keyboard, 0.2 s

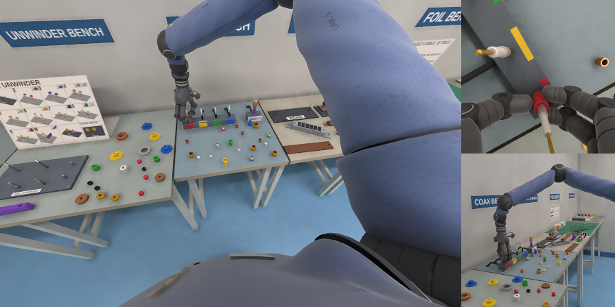R -228 518 675, -4 99 -9, -38 -10 -92, 10, tips 0 -19 158, 15 14 159, -15 12 158. Base. Camera 568, 0 77 64, 100 0 0

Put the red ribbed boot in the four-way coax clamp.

> a1 r5 z19 thumb 0 -6 1 index 0 9 0 middle 0 11 1
